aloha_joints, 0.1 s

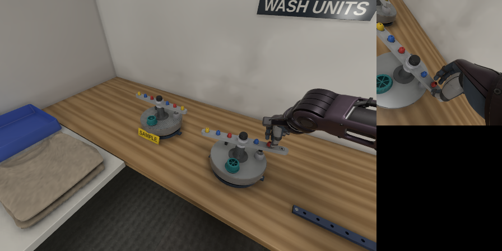R joints 108 22 -108 93 75 -56 59, 569 20 181, 0 0 -100, 94 35 0, 19, tips 12 23 104, 21 55 106, 4 55 106, -8 35 55, -18 33 50. Torso joints 606. Base. Camera 125 43 539, 66 40 -63, 52 -85 0
[1.887, 0.379, -1.877, 1.615, 1.310, -0.977, 1.026, 0.24, 0.012, 0.023, 0.104, 0.021, 0.055, 0.106, 0.004, 0.055, 0.106, -0.008, 0.035, 0.055, -0.018, 0.033, 0.050, 0.606, 0.000, 0.000, 0.000]

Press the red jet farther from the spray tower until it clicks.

[1.866, 0.407, -1.864, 1.578, 1.398, -0.885, 0.780, 0.25, 0.012, 0.024, 0.104, 0.021, 0.056, 0.106, 0.005, 0.055, 0.106, -0.008, 0.034, 0.056, -0.018, 0.033, 0.050, 0.606, 0.000, 0.000, 0.000]
